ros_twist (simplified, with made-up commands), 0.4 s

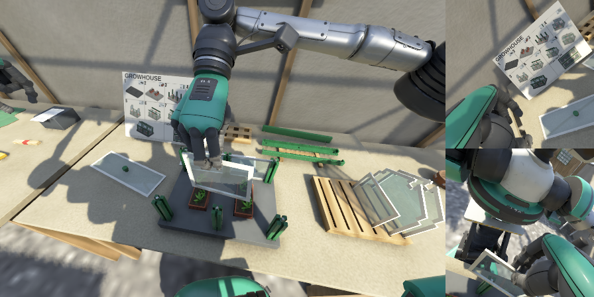R 322 -16 291, -11 -5 -99, -92 39 8, 0, tips 15 40 124, 24 54 125, 6 54 125, -10 43 56, -22 42 51. L 520 440 318, 0 0 -100, -94 34 0, 19, tips 15 -23 124, 15 -70 125, 7 -44 74, -10 -40 66, -21 -39 59. Base. Head -6 37. Camera 144 -9 493, 71 -8 -70, -10 -100 1

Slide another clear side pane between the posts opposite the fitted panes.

right_twist: {linear: {x: -0.008, y: 0.166, z: -0.041}, angular: {x: -0.01, y: 0.00, z: 0.37}}
right_gripper: {position: 0.000}
right_thumb: {thumb_x: 0.000, thumb_y: 0.000, thumb_z: 0.000}
right_index: {index_x: 0.000, index_y: -0.002, index_z: -0.003}
right_middle: {middle_x: 0.000, middle_y: 0.000, middle_z: 0.000}
right_ring: {ring_x: 0.000, ring_y: 0.000, ring_z: 0.000}
right_little: {little_x: 0.000, little_y: 0.000, little_z: 0.000}
left_twist: {linear: {x: 0.000, y: 0.000, z: 0.000}, angular: {x: 0.00, y: 0.00, z: 0.00}}
left_gripper: {position: 0.019}
left_thumb: {thumb_x: 0.000, thumb_y: 0.000, thumb_z: 0.000}
left_index: {index_x: 0.000, index_y: 0.000, index_z: 0.000}
left_middle: {middle_x: 0.000, middle_y: 0.000, middle_z: 0.000}
left_ring: {ring_x: 0.000, ring_y: 0.000, ring_z: 0.000}
left_little: {little_x: 0.000, little_y: 0.000, little_z: 0.000}
cmd_vel: {linear: {x: 0.000, y: 0.000}, angular: {z: 0.000}}
head: {pan: 0.00, tilt: 0.00}
